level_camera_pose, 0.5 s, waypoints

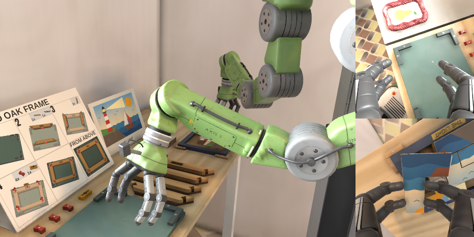R 226 504 1412, 0 100 0, -78 0 -63, 33, tips 18 -25 130, 18 24 130, -18 24 130, -18 -25 130. L -95 438 627, -34 88 -33, -69 0 72, 91, tips 18 54 147, 18 -53 147, -18 -54 147, -18 54 147. Base. Camera 570, 1 34 94, 100 -2 0
R557626603500600500422500437033t500500500i500500500m500500500r500500500 L476609407466588467431500572091t500500500i500500500m500500500r500500500 B500500500

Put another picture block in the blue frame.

R553630600500600500457500410018t500519489i500472482m500472483r500529482 Lt500499500
